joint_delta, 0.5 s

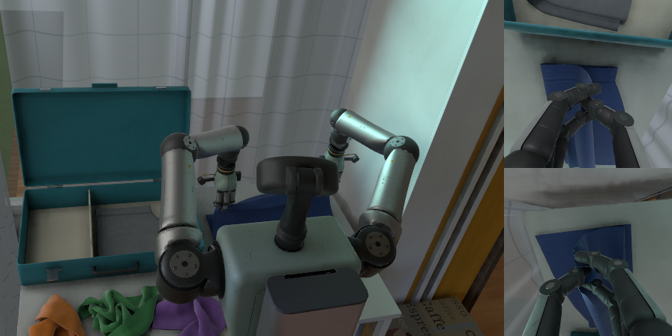R joints 116 40 -132 69 -70 24 -63, 650 -413 146, 9 -1 -100, -100 -1 -9, 0, tips 0 -4 144, 23 -9 140, 0 13 148, -23 -8 141. L joints 110 -3 -123 66 -66 32 -19, 612 -12 120, 0 -1 -100, 100 1 0, 0, tips 0 -2 141, 23 9 140, 0 -16 149, -23 10 140. Torso joints 665. Base. Camera -726 416 1320, 75 -29 -59, -27 -96 13

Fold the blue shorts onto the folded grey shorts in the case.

R425468537411527480473500t500523485i500499499m500478491r500497498 L464468463417517520464500t500484489i500500500m500527489r500500500 B500500500
